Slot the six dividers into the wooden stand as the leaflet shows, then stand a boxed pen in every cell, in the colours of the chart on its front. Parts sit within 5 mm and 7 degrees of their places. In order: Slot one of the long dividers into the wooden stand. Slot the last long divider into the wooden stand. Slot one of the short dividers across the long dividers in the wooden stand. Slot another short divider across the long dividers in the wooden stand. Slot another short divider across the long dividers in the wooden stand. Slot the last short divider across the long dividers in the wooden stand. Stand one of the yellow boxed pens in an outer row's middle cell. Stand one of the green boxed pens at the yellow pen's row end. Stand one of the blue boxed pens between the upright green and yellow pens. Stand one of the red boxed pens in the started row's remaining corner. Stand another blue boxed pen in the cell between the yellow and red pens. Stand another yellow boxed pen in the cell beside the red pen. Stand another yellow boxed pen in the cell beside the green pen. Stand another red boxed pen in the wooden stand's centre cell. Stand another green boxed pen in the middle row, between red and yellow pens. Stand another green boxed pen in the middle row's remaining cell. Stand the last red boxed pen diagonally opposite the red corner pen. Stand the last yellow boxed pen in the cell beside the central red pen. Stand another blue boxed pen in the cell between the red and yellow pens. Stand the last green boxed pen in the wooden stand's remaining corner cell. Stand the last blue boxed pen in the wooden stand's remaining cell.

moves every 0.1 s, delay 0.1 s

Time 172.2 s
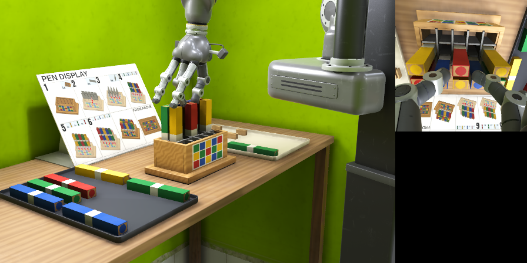C514 R493557578489599502442495419034t500470676i530610668m500528679r470610668e563413558

R500498500i500508494r500508494
R500487500i500505496r500505496
R503478501
R520485507i500501499
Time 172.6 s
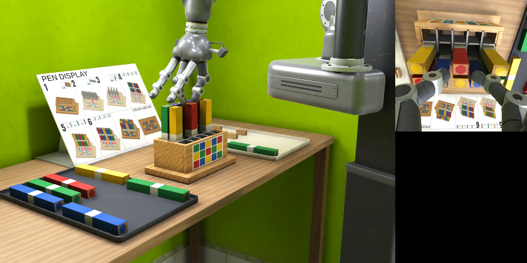C514 R493556578489599502442495419034t500470676i530623658m500527678r470623658e564412556

R536498513500499500500r500502498
R546508517i500502498
R549514518500499501500r500503497
R547520517501499501500
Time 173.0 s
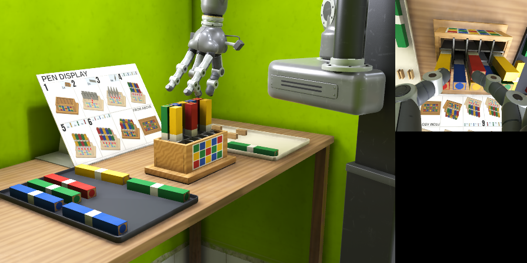C514 R507552583489599502443495418034t500470676i530623659m500527678r470622659e573409552

R546525516501499500500i500503497
R544529515501499500500
R542531515r500504496
R542532515501499500500
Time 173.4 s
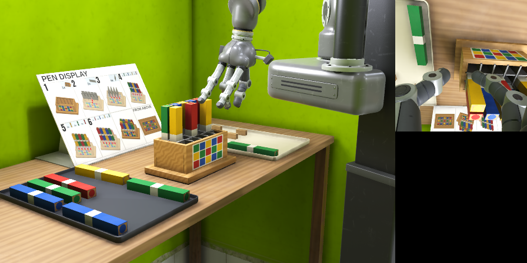C514 R527563590487599503444495417034t500470676i530622659m500527678r470622659e580411558

R542531515
R542530515501499501500
R541530514
R535529512
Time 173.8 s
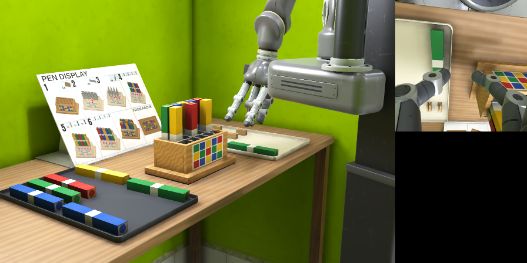C514 R543575596487599503445495416034t500470676i530622659m500527678r470622659e587418570

R526526510
R517520507501499499500
R510514504
R504506502
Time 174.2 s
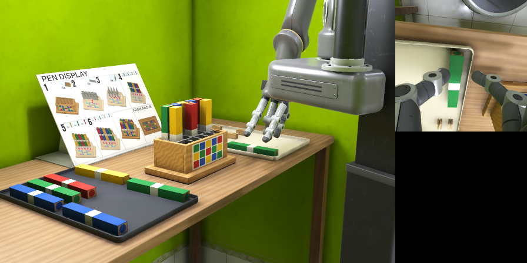C514 R558589601486599503446495416034t500470676i530622659m500527678r470622659e590426580

R500501500
hold
hold
R501510501500501500500t500502499i500502498r500503498
